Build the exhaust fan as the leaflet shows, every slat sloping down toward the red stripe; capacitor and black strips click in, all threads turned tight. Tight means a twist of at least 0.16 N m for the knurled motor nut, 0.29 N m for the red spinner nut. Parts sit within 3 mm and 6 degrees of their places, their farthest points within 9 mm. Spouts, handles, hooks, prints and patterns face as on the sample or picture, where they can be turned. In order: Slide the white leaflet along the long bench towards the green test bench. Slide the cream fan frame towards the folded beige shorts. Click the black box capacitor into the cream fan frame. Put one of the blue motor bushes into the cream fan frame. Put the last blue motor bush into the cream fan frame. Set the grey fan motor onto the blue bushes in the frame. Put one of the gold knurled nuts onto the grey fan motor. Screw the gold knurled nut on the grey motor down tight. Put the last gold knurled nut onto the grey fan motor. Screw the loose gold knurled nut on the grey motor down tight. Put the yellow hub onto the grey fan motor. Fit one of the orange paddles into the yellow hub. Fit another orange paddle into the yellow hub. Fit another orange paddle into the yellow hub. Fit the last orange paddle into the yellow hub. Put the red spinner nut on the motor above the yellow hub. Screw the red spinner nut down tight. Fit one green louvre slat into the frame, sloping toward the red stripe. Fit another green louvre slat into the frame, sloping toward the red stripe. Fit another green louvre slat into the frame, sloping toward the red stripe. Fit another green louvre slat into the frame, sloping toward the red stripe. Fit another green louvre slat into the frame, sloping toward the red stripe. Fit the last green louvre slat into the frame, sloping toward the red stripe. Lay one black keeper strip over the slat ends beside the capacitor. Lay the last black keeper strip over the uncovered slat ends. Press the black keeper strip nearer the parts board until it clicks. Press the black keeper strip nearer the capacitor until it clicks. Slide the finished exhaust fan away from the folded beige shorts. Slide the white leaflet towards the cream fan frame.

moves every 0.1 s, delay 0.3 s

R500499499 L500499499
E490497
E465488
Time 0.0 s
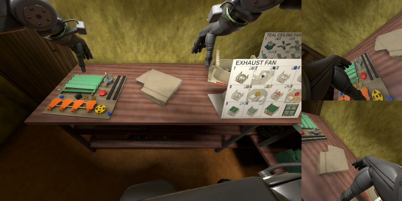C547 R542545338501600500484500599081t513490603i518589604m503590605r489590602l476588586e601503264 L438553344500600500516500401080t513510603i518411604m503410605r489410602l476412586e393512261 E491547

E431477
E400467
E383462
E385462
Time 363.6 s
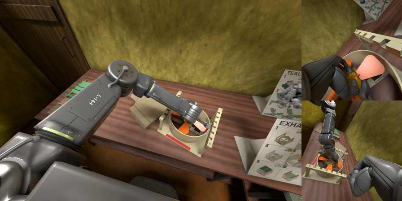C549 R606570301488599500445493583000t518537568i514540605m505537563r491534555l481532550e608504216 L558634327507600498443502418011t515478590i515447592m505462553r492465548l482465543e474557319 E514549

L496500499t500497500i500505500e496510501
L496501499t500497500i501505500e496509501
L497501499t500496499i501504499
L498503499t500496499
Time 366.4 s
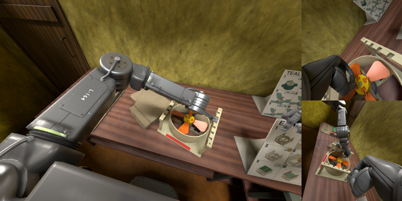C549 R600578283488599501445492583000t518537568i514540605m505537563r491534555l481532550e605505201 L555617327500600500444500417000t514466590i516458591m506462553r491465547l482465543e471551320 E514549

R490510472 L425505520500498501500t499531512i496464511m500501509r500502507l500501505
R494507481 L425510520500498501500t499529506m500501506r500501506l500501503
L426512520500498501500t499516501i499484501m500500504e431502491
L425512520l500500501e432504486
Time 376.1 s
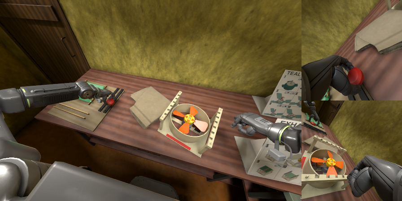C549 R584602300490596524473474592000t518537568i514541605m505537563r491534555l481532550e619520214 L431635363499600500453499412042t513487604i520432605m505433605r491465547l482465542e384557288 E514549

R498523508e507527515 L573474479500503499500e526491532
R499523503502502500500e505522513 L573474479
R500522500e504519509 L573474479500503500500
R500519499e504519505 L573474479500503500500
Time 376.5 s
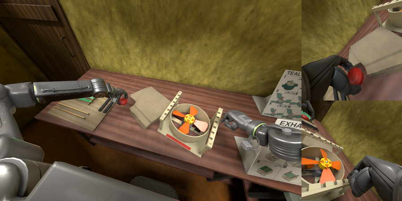C549 R581610310493594532482467593000t518537568i514541605m505537563r491534555l481532550e624532225 L458626356499600500450500414042t513487604i520432605m505433605r491465547l482465542e387556293 E514549

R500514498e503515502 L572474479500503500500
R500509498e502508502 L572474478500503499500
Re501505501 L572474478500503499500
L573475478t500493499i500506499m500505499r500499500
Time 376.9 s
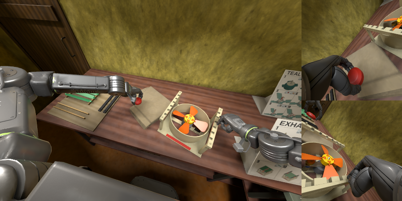C549 R580617311494594533483466593000t518537568i514541605m505537563r491534555l481532550e625538229 L479619350499600500447500415042t513487604i520432605m505433605r491465547l482465542e398553305 E514549

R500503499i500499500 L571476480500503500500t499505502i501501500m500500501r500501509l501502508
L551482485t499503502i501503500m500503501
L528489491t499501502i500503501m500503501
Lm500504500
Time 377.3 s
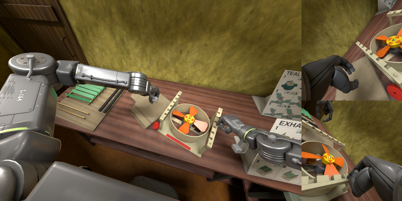C549 R580619311494594534483465592000t518537568i514541605m505537563r491534555l481532550e626541229 L505609343500600500445500417021t513474602i519440605m505440604r491465547l482465543e416549316 E514549

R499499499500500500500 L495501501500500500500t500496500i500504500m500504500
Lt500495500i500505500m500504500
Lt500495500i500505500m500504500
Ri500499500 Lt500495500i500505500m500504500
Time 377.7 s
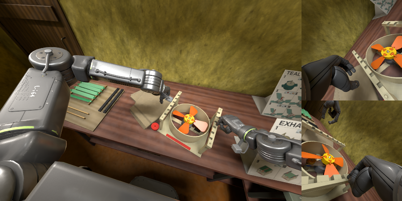C549 R580619311494594534483465592000t518537568i514541605m505537563r491534555l481532550e626541229 L515606340499600500443500418021t512476605i520443605m505443605r491466556l482467550e427547320 E514549

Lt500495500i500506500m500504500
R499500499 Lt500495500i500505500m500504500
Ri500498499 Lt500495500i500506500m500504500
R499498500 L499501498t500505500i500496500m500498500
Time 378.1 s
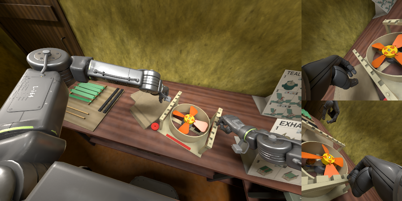C549 R580619311493594534483465592000t518537568i514541605m505537563r491534555l481532550e626541228 L514607340499600500444500417009t513470605i520449605m505448605r491466556l482467550e426547320 E514549

R499491499 L497507496500501500500t500512499i500489499m500491500
R499482499i500498499 L495515492500503499500t500517499i500484499m500486500
R497472497503498500500i500499500 L491527487499506499500t500518500i500482500m500483500
R494465494507496501500 L488538482499508498500t500519500i500482500m500483500
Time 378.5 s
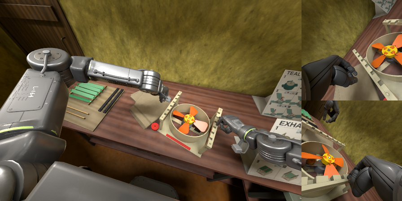C549 R580619311493594534483465592000t518537568i514540605m505537563r491534555l481532550e626541228 L514607340499600500444500417002t513467605i520453606m505451605r491466556l482467550e426547320 E514549

R491464489513493503500i500501500 L486546478499510498500t500514500i500487500m500487500e485525496
R488466486518491504500e503525452 L485550476499511498500
R484469484521489506500e501530454 L486548477499511499500
R482473484522487507500e499524463 L488543480499509499500
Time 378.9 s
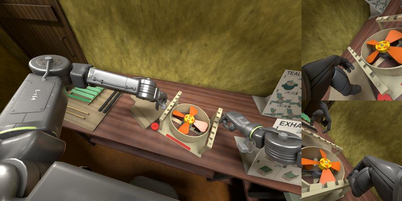C549 R580612310493593536482463591000t518537568i515539604m505537563r491534555l481532550e625538224 L512614337500600500439500421044t513488605i520432605m505432605r491466556l482467550e423552319 E514549

R481474484522487507500i500501500 L489539484499508499500
R481475483523486508500 L491535486499506499500
R480473481524485510500i500501500 L492532489499505499500
R480474481522485511500i500501500 L494526491500504499500
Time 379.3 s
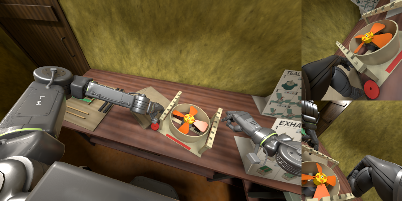C549 R575599307481580556475440576000t518537568i515538604m505537563r491534555l481532550e626545209 L507631330501600498430500429059t513497604i520425605m505425605r491466556l482467550e419560318 E514549

R483478483519487510500e500496501 L496518494
R487482486515489508500e500487513 L498512497
R490485489513491507500i500501500e500474528 L499509499
R491487491511492507500e500469534
